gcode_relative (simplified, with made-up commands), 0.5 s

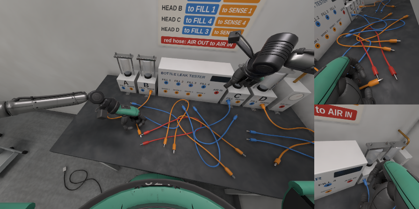R 460 -304 1049, 22 15 -96, 57 -82 0, 13, tips 18 27 107, 17 67 108, 7 43 74, -10 40 66, -21 40 59. L 343 99 880, -35 -15 -92, -41 91 0, 14, tips 17 -27 106, 17 -67 108, 6 -44 74, -10 -41 66, -22 -40 59. Base. Head 0 47. Camera 110 0 1349, 63 0 -78, 0 -100 0

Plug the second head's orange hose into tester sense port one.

T1 G91 G1 X0.0 Y0.0 Z0.0 A0.0 B0.0 C0.0 S13.2
T2 G91 G1 X-6.7 Y-10.6 Z-15.2 A0.0 B0.0 C0.0 S14.4
